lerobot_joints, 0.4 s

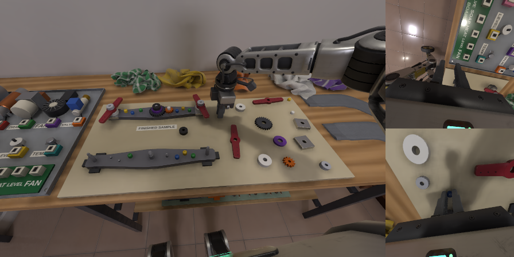R joints 91 34 -107 80 -86 74 -41, 517 -191 866, 0 0 -100, -100 8 0, 12. L joints 93 97 -79 119 -83 103 -73, 301 429 1014, 0 0 -100, 100 -10 0, 24. Torso joints 400. Base. Head -10 49. Camera 116 -13 1270, 64 -11 -76, -17 -99 0
{"right_j1.pos": 91.2, "right_j2.pos": 33.9, "right_j3.pos": -107.2, "right_j4.pos": 79.7, "right_j5.pos": -85.8, "right_j6.pos": 73.9, "right_j7.pos": -40.5, "right_grip.pos": 11, "left_j1.pos": 93.1, "left_j2.pos": 96.6, "left_j3.pos": -78.7, "left_j4.pos": 118.8, "left_j5.pos": -83.2, "left_j6.pos": 102.8, "left_j7.pos": -72.8, "left_grip.pos": 22, "t1.pos": 400.1, "forward.pos": 0.0, "left.pos": 0.0, "turn_left.pos": 0.0, "pan.pos": -9.7, "tilt.pos": 49.4}

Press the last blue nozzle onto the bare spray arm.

{"right_j1.pos": 93.2, "right_j2.pos": 34.4, "right_j3.pos": -106.4, "right_j4.pos": 80.9, "right_j5.pos": -84.8, "right_j6.pos": 76.1, "right_j7.pos": -39.9, "right_grip.pos": 0, "left_j1.pos": 93.1, "left_j2.pos": 96.7, "left_j3.pos": -78.7, "left_j4.pos": 118.8, "left_j5.pos": -83.2, "left_j6.pos": 102.8, "left_j7.pos": -72.8, "left_grip.pos": 22, "t1.pos": 400.2, "forward.pos": 0.0, "left.pos": 0.0, "turn_left.pos": 0.0, "pan.pos": -9.6, "tilt.pos": 49.4}
